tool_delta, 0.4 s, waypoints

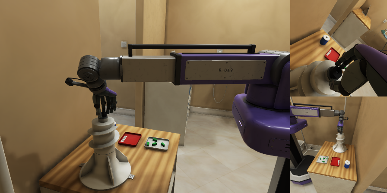R -168 294 685, 0 100 0, 18 0 98, 36, tips 15 22 122, 21 73 123, 4 73 123, -12 73 119, -27 76 107. Camera 584, 1 30 95, 100 -2 0

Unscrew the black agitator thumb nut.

R501500499500500499487t500507500i500494500m500491500r500495500l500489500
